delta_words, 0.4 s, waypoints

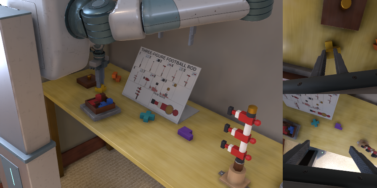R 146 346 1109, 0 100 0, 80 0 -60, 128. L -221 766 1512, 0 100 0, 48 0 88, 23. Base. Camera 813, 1 48 88, 100 -3 0

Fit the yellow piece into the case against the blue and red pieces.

R right 0 L up 45 near 1 cw 3 close 23 B500500500
